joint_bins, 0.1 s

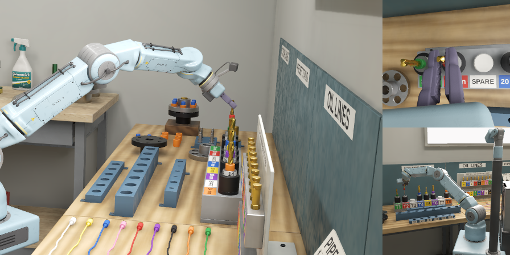R joints 31 48 21 51 -70 55 -139, 752 -359 240, 47 -60 -65, -78 -62 0, 7. Torso joints 471. Base. Camera -975 -1392 563, 81 56 -20, 58 -82 6

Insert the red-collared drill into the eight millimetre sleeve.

128 128 127 130 128 126 130 0 128 128 128 128
